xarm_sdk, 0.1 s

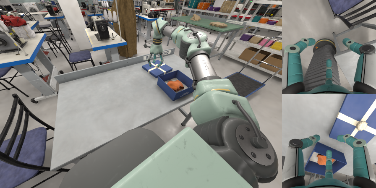R 596 -498 128, 0 1 -100, -10 -99 0, 53, tips 0 -36 146, 29 17 146, -29 17 146. L 402 476 209, 0 0 -100, 100 -1 0, 82, tips 0 49 146, 42 -25 146, -43 -25 146. Base. Head -33 47. Camera 92 -43 505, 57 -37 -73, -54 -84 0
right.set_servo_cartesian([596.2, -497.7, 127.8, -179.7, 0.2, -5.8])
right.set_gripper_position(315)
right.move_thumb(0.0, -35.5, 146.3)
right.move_index(29.2, 16.6, 146.2)
right.move_middle(-29.3, 17.0, 146.2)
left.set_servo_cartesian([401.7, 475.8, 208.9, -180.0, -0.1, 89.1])
left.set_gripper_position(492)
left.move_thumb(0.0, 49.1, 146.5)
left.move_index(42.1, -24.8, 146.3)
left.move_middle(-42.8, -24.8, 146.5)
base.move(0.0, 0.0, 0.0)
head.move(-33.0, 47.0)

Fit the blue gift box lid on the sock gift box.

right.set_servo_cartesian([596.4, -496.6, 128.3, -179.7, 0.2, -5.9])
right.set_gripper_position(345)
right.move_thumb(0.0, -36.4, 146.2)
right.move_index(32.5, 18.3, 146.8)
right.move_middle(-31.8, 18.9, 147.1)
left.set_servo_cartesian([402.2, 477.0, 208.0, -179.9, -0.1, 89.1])
left.set_gripper_position(496)
left.move_thumb(0.0, 49.9, 146.2)
left.move_index(42.2, -24.9, 146.2)
left.move_middle(-42.8, -24.9, 146.4)
base.move(0.5, -1.9, 0.0)
